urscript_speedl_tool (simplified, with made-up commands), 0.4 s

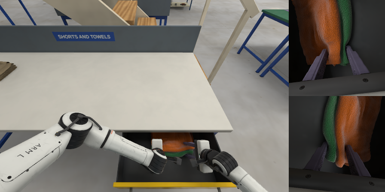R 241 706 206, -19 88 44, 0 -45 89, 52. L 78 708 212, 12 89 44, 0 45 -89, 52. Base. Head 0 49. Camera 1356, 0 76 65, 100 0 0

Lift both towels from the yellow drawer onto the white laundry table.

right: speedl(in_tool([-0.001, 0.011, 0.003, -0.10, 0.00, -0.02]), a=5)
right: rq_move(172)
left: speedl(in_tool([0.000, -0.012, 0.000, 0.08, 0.00, 0.02]), a=5)
left: rq_move(173)
set_base([0.000, 0.000, 0.000])
set_head([0.00, 0.00])
